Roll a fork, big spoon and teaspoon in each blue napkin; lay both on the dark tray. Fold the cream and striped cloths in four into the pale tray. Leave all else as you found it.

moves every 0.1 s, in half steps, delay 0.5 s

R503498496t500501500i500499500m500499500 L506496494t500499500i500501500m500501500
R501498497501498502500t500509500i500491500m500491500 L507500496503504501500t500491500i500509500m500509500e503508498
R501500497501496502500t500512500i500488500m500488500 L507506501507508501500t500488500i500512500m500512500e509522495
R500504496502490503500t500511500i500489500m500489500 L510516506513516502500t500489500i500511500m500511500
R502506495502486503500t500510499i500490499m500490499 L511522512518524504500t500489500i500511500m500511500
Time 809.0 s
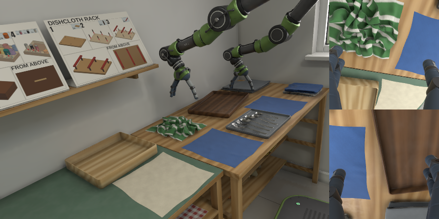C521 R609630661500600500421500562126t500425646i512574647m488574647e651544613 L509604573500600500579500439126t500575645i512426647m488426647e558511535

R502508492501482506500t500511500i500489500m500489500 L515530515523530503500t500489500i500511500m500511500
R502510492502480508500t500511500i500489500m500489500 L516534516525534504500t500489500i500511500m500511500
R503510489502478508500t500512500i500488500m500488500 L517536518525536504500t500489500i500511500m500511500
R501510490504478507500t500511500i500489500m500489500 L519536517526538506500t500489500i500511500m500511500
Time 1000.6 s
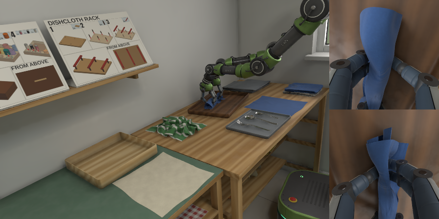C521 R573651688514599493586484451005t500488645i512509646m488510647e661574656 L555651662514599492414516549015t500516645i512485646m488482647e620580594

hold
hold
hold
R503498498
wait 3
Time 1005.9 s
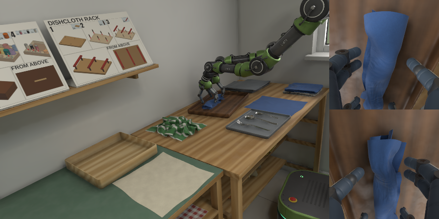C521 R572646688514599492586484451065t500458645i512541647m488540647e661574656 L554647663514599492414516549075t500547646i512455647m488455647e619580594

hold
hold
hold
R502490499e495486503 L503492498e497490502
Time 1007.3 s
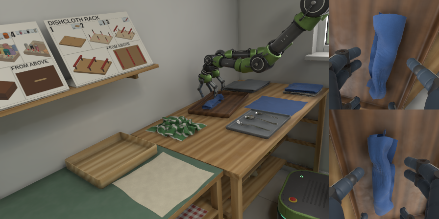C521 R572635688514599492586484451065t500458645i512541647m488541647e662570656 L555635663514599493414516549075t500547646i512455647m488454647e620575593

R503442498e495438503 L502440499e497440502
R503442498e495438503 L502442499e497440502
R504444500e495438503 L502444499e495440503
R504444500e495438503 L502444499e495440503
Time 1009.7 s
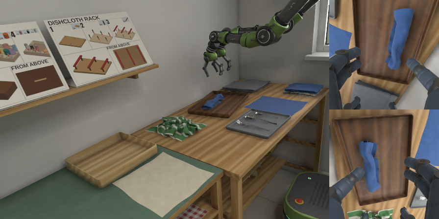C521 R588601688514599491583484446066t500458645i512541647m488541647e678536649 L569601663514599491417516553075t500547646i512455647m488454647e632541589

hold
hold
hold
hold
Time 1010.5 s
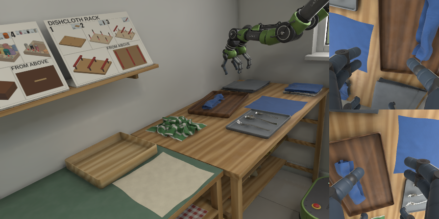C521 R617601684513599490577484439066t500458645i512541647m488541647e700534637 L595601661513599490423516561075t500547646i512455647m488454647e649539582

hold
hold
hold
hold
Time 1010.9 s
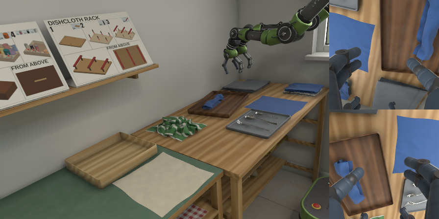C521 R618600682512599491577485438066t500458645i512541647m488541647e701535637 L597600660512599491423516561075t500547646i512455647m488454647e650540581

R512500498t500508500i500492500m500492500 L506500483501494502500t500493500i500507500m500507500
R518506499t500512500i500488500m500488500 L508506466501488502500t500489500i500512500m500511500
R531512501501502502500t500512500i500488500m500488500 L512516443503478501500t500489500i500512500m500512500
R539516501t500512500i500488500m500488500 L516522427504472503500t500488500i500512500m500512500
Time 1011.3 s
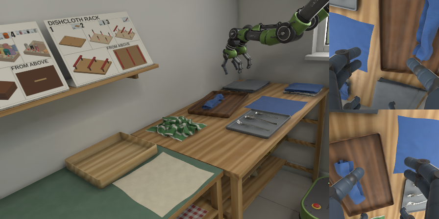C521 R617601683513599490577484438066t500458645i512541647m488541647e701534637 L596601661513599490423516561075t500547646i512455647m488454647e650540582

R548518500502504503500t500512500i500488500m500488500 L519526411505466504500t500488500i500512500m500512500
R553520500504504503500t500501500i500499500m500499500 L522528403505462504500t500487500i500512500m500513500
R554520502504504503500t500505499i500495499m500495499 L521532399505460504500t500487500i500513500m500513500
R554522502504504503500t500502500i500498500m500498500 L522534400504458503500t500497499i500503499m500503499
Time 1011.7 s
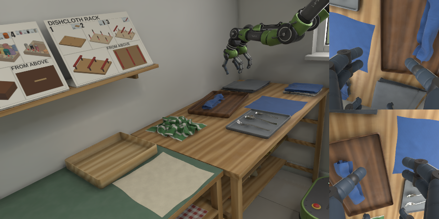C521 R619601683512599490577484438054t500464645i512535647m488535647e702535637 L596601659512599491421515560065t500541646i512460647m488460647e651541580

R552522503502504503500t500506499i500494499m500495499 L523536402504458503500t500492497i500506498m500506498
R552524503502504503500t500501500i500497500m500498500 L523536405504458503500t500498499i500502499m500502499
R551524506502504503500t500502500m500498500 L521538406505458504500t500493498i500505499m500506499
R553524505504504503500t500506498i500495498m500494498 L521538406505458504500t500491497i500507498m500508498
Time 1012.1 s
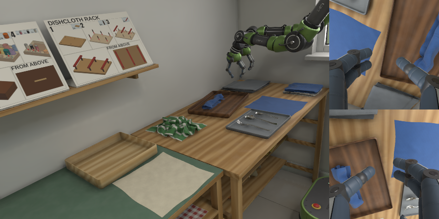C521 R625604683511599491576486437029t500477645i512523647m488523647e708542635 L599605646512599496412513546036t500527646i512474647m488474647e657551568

R550524504504504503500t500501500i500499500m500499500 L520538409505458504500t500489497i500508498m500509498
R550522504t500504499i500496499m500496499 L519538411505460504500t500503502i500498501m500498501
R549524505502502503500t500499501i500501501m500501501 L518540414505460504500t500501502i500500501m500500501
R549524505502502503500t500504499i500497499m500497499 L519540416503460505500t500507503i500496502m500495502
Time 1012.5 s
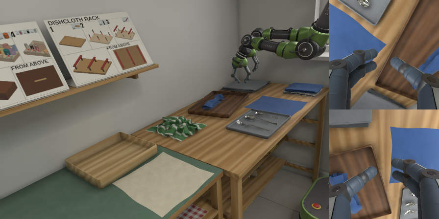C521 R633607684509599492575488435023t500480645i512519646m488520646e716548632 L602611631511599501403510524020t500518644i512481646m488481646e664559555

R548524503502504503500t500498501i500502501m500502501 L519542419503458505500
R548524503504504503500 L520542420503458505500t500504501
R548524503504504503500 L518544421503458505500
R546524504t500498501 L518546421501458506500
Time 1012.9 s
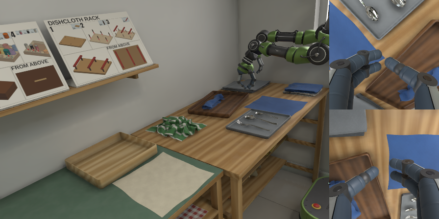C521 R641611685507600494574491433017t500483644i512517646m488517646e723553630 L606617616508600506400508501005t500510642i512488644m488488644e672563544

R546524504502504503500 L517546424501458506500
R547524506 L518548426501458506500
R545524507502504503500 L516548427500460504500
R544524505504504503500 L517548428500460504500
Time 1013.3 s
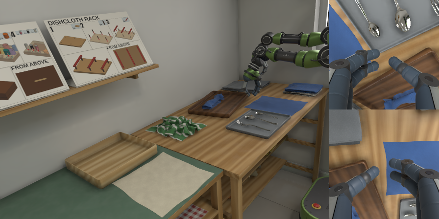C521 R648615686505600495573493432017t500483645i512517646m488517646e730556627 L608624603503599510402505479016t500517645i512484646m488484646e679565534

R541524504 L516548434502462503500
R539522504504502503500 L516546438503464505500
R531518503503502501500 L511538450503468505500
R526516502503502501500 L510530460500474504500
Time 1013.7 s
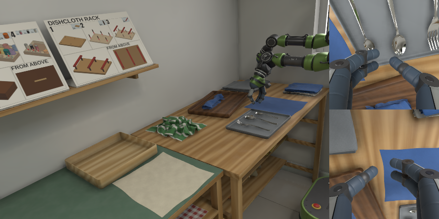C521 R655620687504600496572495431020t500481645i512518646m488518646e735559625 L611631591498599511410503457017t500517645i512484646m488484646e684565527

L505518476
hold
R504500500 L502502495
hold
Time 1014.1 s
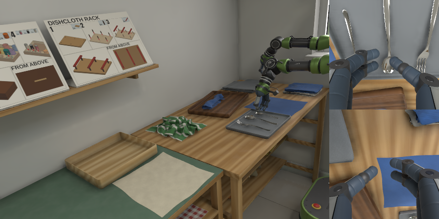C521 R662623688502600498571497429020t500481646i512518646m488518646e740561623 L613639580493599511421501438017t500517645i512484646m488484646e688565523

hold
hold
L503502501
L502508503500498500500
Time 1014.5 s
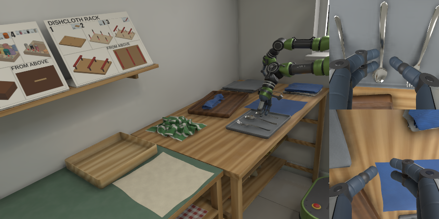C521 R665626688502600499570498429020t500481646i512518646m488518646e743562622 L614643575490599510429500430017t500517645i512484646m488484646e690565521

L501514506500496500500
L500520509
L499524507500496500500
L501528506500496500500
L501528502
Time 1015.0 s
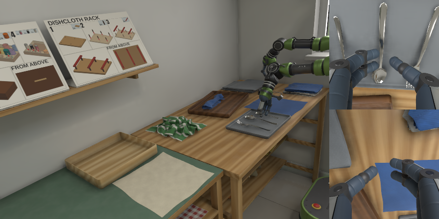C521 R665626688502600499570498429020t500481646i512518646m488518646e743562621 L614643575490599510429500430017t500517645i512484646m488484646e690565521

L501526502
L500522500
L500516500
L502510499
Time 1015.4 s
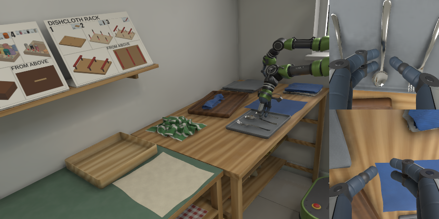C521 R665626688502600499570498429020t500481646i512518646m488518646e743562621 L614647577490599510430500428017t500517645i512484646m488484646e688565523

hold
hold
hold
Lt500496500i500504500m500504500
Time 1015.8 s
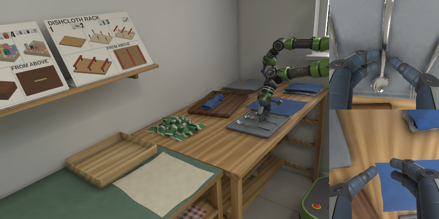C521 R665626688502600499570498429020t500481646i512518646m488518646e743562621 L614651577490599509431500428017t500517645i512484646m488484646e687565525

hold
Lt500496500m500505500
Lt500496500i500504500m500505500
Lt500496500i500504500m500505500
Lt500496500m500505500
Lt500499500i500499500m500501500
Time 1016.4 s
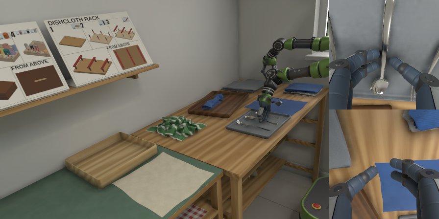C521 R665626688502600499570498429020t500481646i512518646m488518646e743562621 L614652577490599510431500428016t500517645i512484646m488484646e686565525

Lt500497498i500502499m500502498
Lt500495498i500503499m500504498
Lt500495498
Lt500495498i500504499
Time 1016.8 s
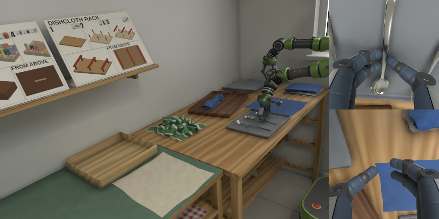C521 R665626688502600499570498429020t500481646i512518646m488518646e743562621 L614652577490599510431500428006t500512645i512489646m488490647e686565525

hold
hold
hold
L501496497
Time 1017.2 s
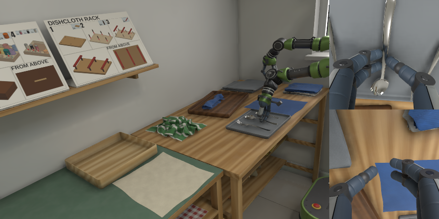C521 R665626688502600499570498429020t500481646i512518646m488518646e743562621 L614652577490599509431500428005t500511645i512489646m488490646e686565525

L501494497
L501492497
L500488500
L500486500
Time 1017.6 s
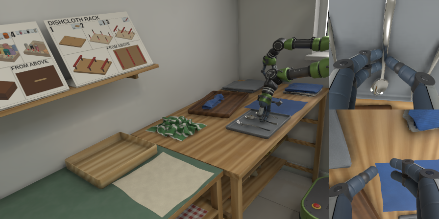C521 R665626688502600499570498429020t500481646i512518646m488518646e743562621 L614652577490599509431500428004t500511645i512489646m488490647e686565525

L500482500
L502480499t500497499
L502476499i500503499m500503499
L502472499t500499500
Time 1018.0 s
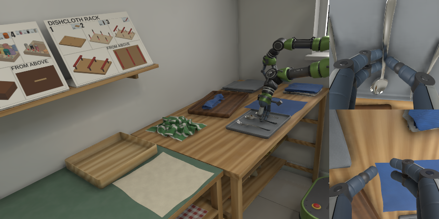C521 R665626688502600499570498429020t500481646i512518646m488518646e743562621 L614651577490599509431500428004t500511645i512489646m488490647e687565525

L502472499i500501499m500502499
L502472499
L502480499
L502488499
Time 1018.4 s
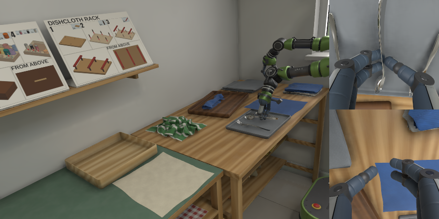C521 R665626688502600499570498429020t500481646i512518646m488518646e743562621 L614649577490599510431500428000t500509644i512491646m488492646e687565524

Li500500501m500501500
hold
hold
Lm500502499
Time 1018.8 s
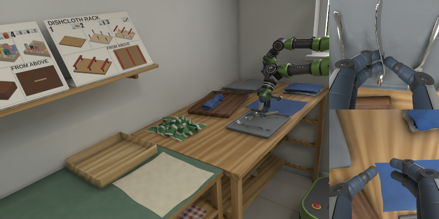C521 R665626688502600499570498429020t500481646i512518646m488518646e743562621 L614644577490599510431500428000t500509644i512492645m488492646e688565523

hold
hold
hold
hold
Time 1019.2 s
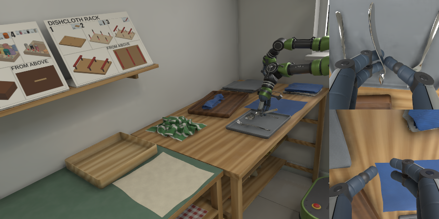C521 R665626688502600499570498429020t500481646i512518646m488518646e743562621 L614644577490599509431500428000t500509644i512491646m488492646e688565523

L502502499
L501508497498500501500
L501516497496498505500
L503522496494498506500
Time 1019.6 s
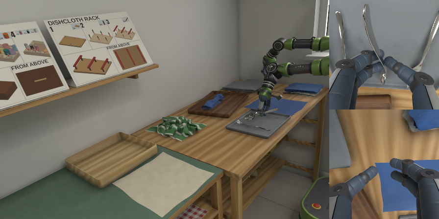C521 R665626688502600499570498429020t500481646i512518646m488518646e743562621 L614644577490599509431500428000t500509644i512491646m488493646e688565523

L503526496494498506500
L503526498496498505500i500501499m500501500
L502524499496500505500
L502518499
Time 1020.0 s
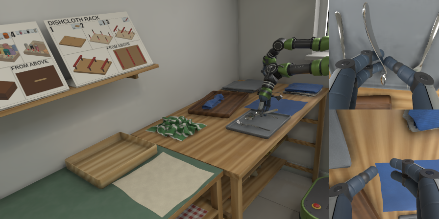C521 R665626688502600499570498429020t500481646i512518646m488518646e743562621 L614644577490599509431499427000t500509644i512491646m488493646e688565523

L502512499
hold
Lt500499500
hold
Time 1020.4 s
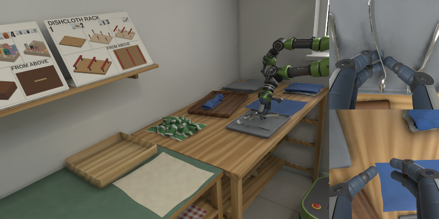C521 R665626688502600499570498429020t500481646i512518646m488518646e743562621 L614649576487599506432495427000t500509644i512492646m488493646e687565524

hold
L502498499503500498500t500501500i500498501m500499500
L502498499505500497500t500507501i500493501m500493501
L502500499510500492500t500514501i500487501m500487501
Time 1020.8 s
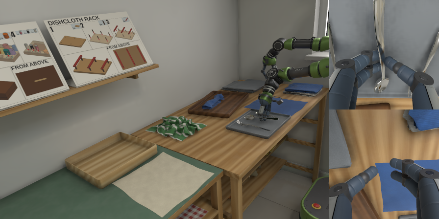C521 R665626688502600499570498429020t500481646i512518646m488518646e743562621 L614651577486599505432494427000t500508644i512492645m488493646e686565525

L502500499510502490500t500514501i500487501m500486501
L502500499514502488500m500490500
L502500499514502488500i500495500
hold
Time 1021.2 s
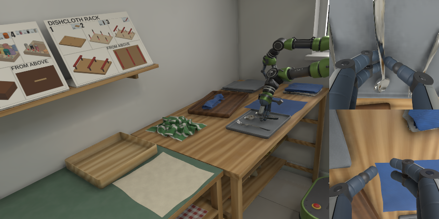C521 R665626688502600499570498429020t500481646i512518646m488518646e743562621 L614651577486599505432494427000t500509645i512491646m488492646e686565525

hold
hold
hold
L500500500502500499500t500495500i500504500m500504500
